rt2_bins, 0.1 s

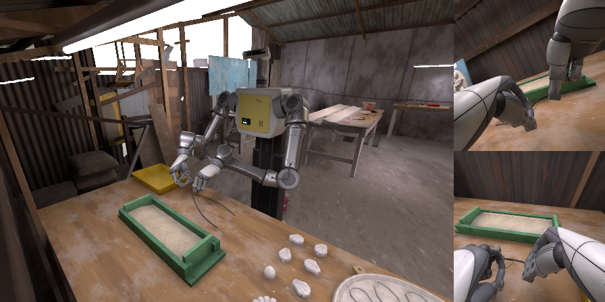R 614 -40 912, -5 50 -87, 98 -15 -14, 0, tips 19 46 123, 20 57 124, 7 48 68, -11 46 60. L 601 21 890, 41 -12 -90, -88 -30 -36, 0, tips 19 -46 122, 20 -56 123, 7 -48 67, -11 -47 60. Base. Camera 1134 666 1382, -71 -62 -33, -65 76 0

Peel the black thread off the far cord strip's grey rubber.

0 128 128 128 127 127 128 255 128 128 128 128 128 128 128 128 128 128 128 128 130 137 129 132 128 120 255 128 128 128 128 128 128 128 128 128 128 128 128 128 128 128
